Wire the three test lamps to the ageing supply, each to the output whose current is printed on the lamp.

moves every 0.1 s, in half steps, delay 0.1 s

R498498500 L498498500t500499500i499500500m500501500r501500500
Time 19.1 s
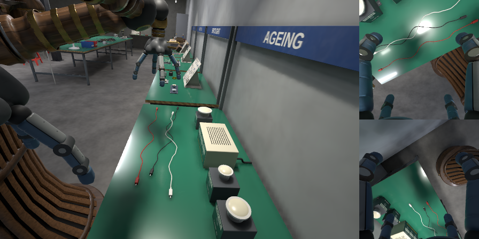C528 R442552290500600500471500596195t500390679i609500679m500609679r391500679e469490389 L478556463500600500529500404195t500610679i610500679m500390679r390500679e408487541

R501504506498496500500t500506500i494500500m500494500r506500500 L499504504t500494500i494500500m500506500r506500500
R507512516496490499500t500512500i489500500m500489500r511500500 L500510510504498499500t500488500i488500500m500512500r512500500
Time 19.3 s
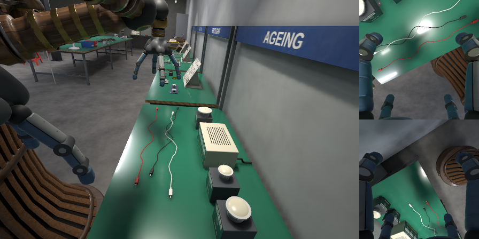C528 R442553290500600499470501595195t500392679i608500679m500608679r392500679e468490390 L478556463500600500529500404195t500608679i608500679m500392679r392500679e408488541

R514520528494482501500t500511500i489500500m500489500r511500500 L502518517507496497500t500489500i488500500m500512500r512500500
R522528538491476502500t500509500i489500500m500489500r511500500 L505526524509496498500t500491500i489500500m500511500r511500500
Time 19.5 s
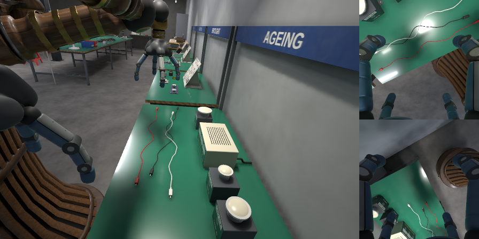C528 R444555293500600497464503593178t500401679i599500679m500599679r401500679e467492395 L478558465500600503530503405177t500599679i598500679m500402679r402500679e408487541

R527532545489474502500t500506500i489500500m500489500r511500500 L506532528511496498500t500494500i489500500m500511500r511500500
R527532545489472502500t500505500i489500500m500489500r511500500 L506532528511496498500t500495500i489500500m500511500r511500500
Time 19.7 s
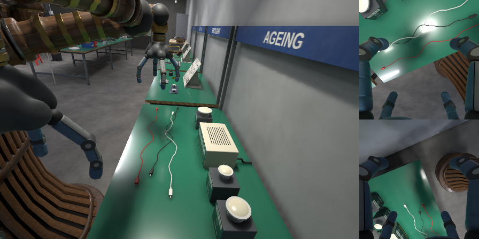C528 R447559298499600493454506589168t500406679i593500679m500593679r407500679e463497404 L479562468501600507532506405167t500594679i592500679m500408679r408500679e409488541

R525532543489470502500t500505500i489500500m500489500r511500500 L506532528511496496500t500495500i489500500m500511500r511500500
R525534543489472502500t500507500i489500500m500489500r511500500 L506530526511494496500t500493500i489500500m500511500r511500500
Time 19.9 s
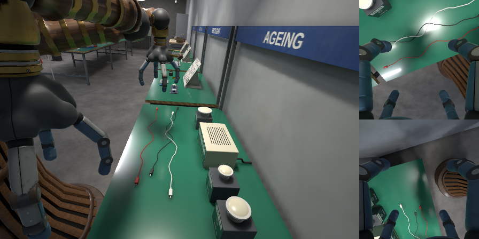C528 R451563303499599489444509582158t500409679i586500679m500586679r414500679e459502413 L480566472501599511534510406157t500591679i585500679m500415679r415500679e409488541

R527534543489472502500t500508500i489500500m500489500r511500500 L506530526511494496500t500492500i489500500m500511500r511500500
R527534543489472504500t500508500i489500500m500489500r511500500 L506530526511496496500t500491500i488500500m500512500r512500500
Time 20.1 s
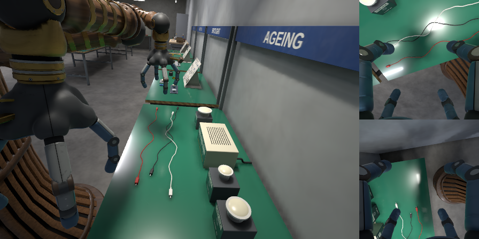C528 R454567307500599485436512576146t500414679i579500679m500579679r421500679e453507421 L481569475502599515536513408145t500586679i579500679m500421679r421500679e409489540

R527534543489472504500t500508500i489500500m500489500r511500500 L506532526511496498500t500491500i488500500m500512500r512500500
R527534543491472504500t500509500i489500500m500489500r511500500 L506532526511496498500t500491500i488500500m500512500r512500500
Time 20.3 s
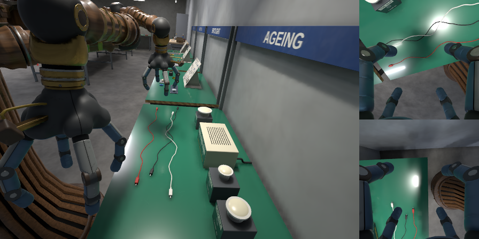C528 R457570312500598480427514567135t500419679i573500679m500573679r427500679e447512429 L482573478502598519538517409132t500580679i572500679m500428679r428500679e410489540

R525534543490472506500t500509500i488500500m500488500r512500500 L508530527511496496500t500491500i488500500m500512500r512500500
R525534541490472506500t500509500i488500500m500488500r512500500 L507530524511494496500t500491500i488500500m500512500r512500500
